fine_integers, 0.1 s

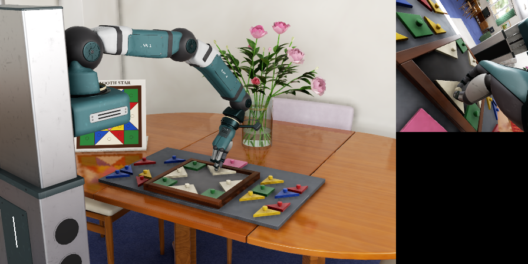R 565 -20 748, -5 21 -98, -97 -24 0, 3, tips 15 34 124, 16 59 125, 6 44 66. Base. Camera -628 -1034 1338, 70 65 -29, 68 -73 -1
56454,-2026,74799,-23593,18480,2523,288,1509,3368,12375,1584,5900,12504,639,4411,6562,0,0,0

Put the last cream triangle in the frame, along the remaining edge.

56639,-1788,74814,-23677,18205,2620,0,1538,3989,12210,1661,5359,12342,628,4401,6631,28,0,6
